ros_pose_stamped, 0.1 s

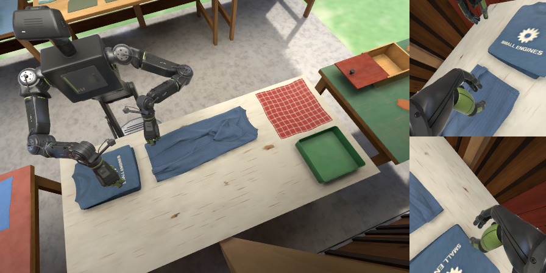R 580 8 194, -10 -2 -99, 95 29 -11, 29, tips 15 25 124, 23 69 125, 6 69 126, -10 40 66, -21 39 60. L 410 207 148, -10 3 -100, -95 30 10, 30, tips 15 -25 124, 24 -69 126, 6 -69 125, -10 -40 66, -22 -39 59. Base. Camera 966 343 1138, -42 12 -90, 35 93 -4
right_pose: {position: {x: 0.5805, y: 0.0081, z: 0.1945}, orientation: {x: -0.594, y: -0.803, z: 0.041, w: 0.034}}
right_gripper: {position: 0.0289}
right_thumb: {thumb_x: 0.0147, thumb_y: 0.0247, thumb_z: 0.1243}
right_index: {index_x: 0.0233, index_y: 0.0686, index_z: 0.1255}
right_middle: {middle_x: 0.0061, middle_y: 0.0685, middle_z: 0.1255}
right_ring: {ring_x: -0.0098, ring_y: 0.0401, ring_z: 0.0661}
right_little: {little_x: -0.0210, little_y: 0.0394, little_z: 0.0596}
left_pose: {position: {x: 0.4102, y: 0.2073, z: 0.1480}, orientation: {x: 0.592, y: -0.804, z: -0.039, w: 0.031}}
left_gripper: {position: 0.0296}
left_thumb: {thumb_x: 0.0152, thumb_y: -0.0245, thumb_z: 0.1242}
left_index: {index_x: 0.0237, index_y: -0.0690, index_z: 0.1256}
left_middle: {middle_x: 0.0062, middle_y: -0.0691, middle_z: 0.1251}
left_ring: {ring_x: -0.0100, ring_y: -0.0404, ring_z: 0.0662}
left_little: {little_x: -0.0216, little_y: -0.0394, little_z: 0.0594}
base: {forward: 0.0000, left: 0.0000, turn_left: 0.000}

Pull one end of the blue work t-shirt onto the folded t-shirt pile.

right_pose: {position: {x: 0.5853, y: 0.0469, z: 0.1759}, orientation: {x: -0.575, y: -0.817, z: 0.030, w: 0.028}}
right_gripper: {position: 0.0290}
right_thumb: {thumb_x: 0.0149, thumb_y: 0.0251, thumb_z: 0.1244}
right_index: {index_x: 0.0233, index_y: 0.0679, index_z: 0.1255}
right_middle: {middle_x: 0.0061, middle_y: 0.0686, middle_z: 0.1255}
right_ring: {ring_x: -0.0099, ring_y: 0.0400, ring_z: 0.0660}
right_little: {little_x: -0.0215, little_y: 0.0394, little_z: 0.0591}
left_pose: {position: {x: 0.4039, y: 0.1966, z: 0.1282}, orientation: {x: 0.575, y: -0.817, z: -0.029, w: 0.019}}
left_gripper: {position: 0.0295}
left_thumb: {thumb_x: 0.0152, thumb_y: -0.0247, thumb_z: 0.1243}
left_index: {index_x: 0.0235, index_y: -0.0689, index_z: 0.1256}
left_middle: {middle_x: 0.0062, middle_y: -0.0692, middle_z: 0.1251}
left_ring: {ring_x: -0.0101, ring_y: -0.0406, ring_z: 0.0656}
left_little: {little_x: -0.0214, little_y: -0.0395, little_z: 0.0595}
